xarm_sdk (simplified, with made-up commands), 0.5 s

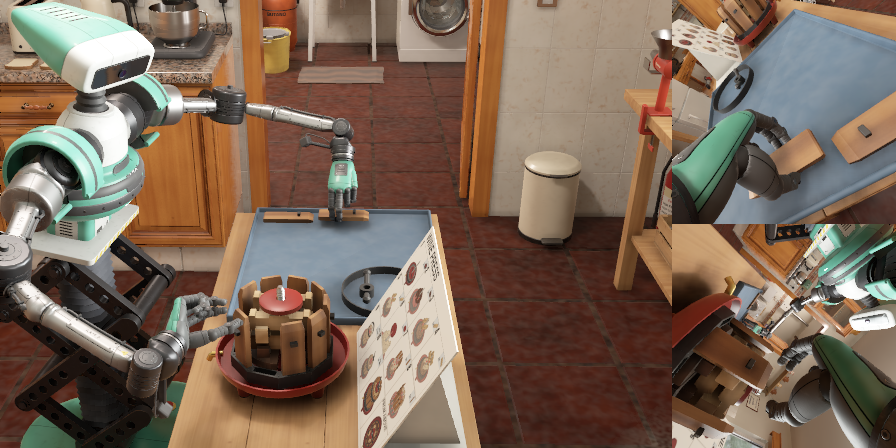R 475 -409 185, 74 67 0, -67 74 -2, 50, tips 15 14 124, 24 79 126, 6 79 126, -10 41 63, -21 39 57. L 547 323 40, 2 0 -100, -12 99 0, 38, tips 15 -20 124, 24 -73 125, 6 -73 125, -10 -40 61, -21 -40 55. Base. Camera 900 -1619 1030, -16 87 -46, 98 18 0
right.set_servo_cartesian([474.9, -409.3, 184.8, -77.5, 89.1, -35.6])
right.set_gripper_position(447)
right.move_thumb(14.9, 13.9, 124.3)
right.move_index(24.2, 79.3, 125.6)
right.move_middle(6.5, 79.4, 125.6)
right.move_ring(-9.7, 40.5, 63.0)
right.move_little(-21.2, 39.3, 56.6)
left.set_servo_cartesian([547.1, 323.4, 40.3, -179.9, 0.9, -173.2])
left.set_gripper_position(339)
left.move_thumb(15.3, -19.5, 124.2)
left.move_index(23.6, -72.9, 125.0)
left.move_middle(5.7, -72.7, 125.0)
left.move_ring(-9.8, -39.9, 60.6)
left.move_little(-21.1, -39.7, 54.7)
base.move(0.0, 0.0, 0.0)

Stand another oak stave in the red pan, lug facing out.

right.set_servo_cartesian([520.4, -353.9, 241.5, -242.2, 68.0, 136.6])
right.set_gripper_position(445)
right.move_thumb(15.2, 13.7, 124.3)
right.move_index(24.2, 79.5, 125.6)
right.move_middle(6.4, 79.4, 125.5)
right.move_ring(-9.7, 40.6, 65.7)
right.move_little(-21.4, 39.4, 59.5)
left.set_servo_cartesian([549.9, 223.9, 80.2, -191.4, 20.8, -180.5])
left.set_gripper_position(210)
left.move_thumb(15.2, -33.4, 121.2)
left.move_index(23.0, -65.6, 124.2)
left.move_middle(5.9, -65.4, 123.3)
left.move_ring(-9.7, -41.2, 56.9)
left.move_little(-21.3, -40.8, 51.6)
base.move(0.0, 0.2, 0.0)
